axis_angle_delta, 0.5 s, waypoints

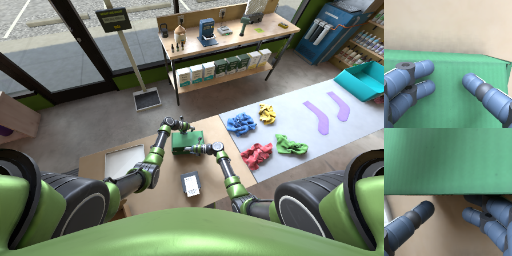R 426 24 904, 21 56 -80, 3 -82 -56, 30, tips 0 -23 146, 12 25 148, -12 22 147. L 580 28 911, 21 -27 -94, 8 -95 29, 28, tips 0 24 145, 12 -23 146, -12 -20 146. Base. Head 0 60. Camera 99 1 1806, 50 0 -87, 0 -100 0

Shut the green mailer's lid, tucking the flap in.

right position: -2.7 -0.2 3.1; rotation: -0.01 0.77 0.64 0.7; gripper: 2.9; thumb: 0.0 0.0 0.0; index: 0.0 -0.2 -0.1; middle: 0.0 0.0 0.0
left position: -1.3 -0.2 -1.6; rotation: 0.16 -0.97 0.17 0.8; gripper: 3.2; thumb: 0.0 0.0 0.0; index: 0.0 -0.1 0.0; middle: 0.0 -0.9 0.3
base: 0.0 0.0 0.0
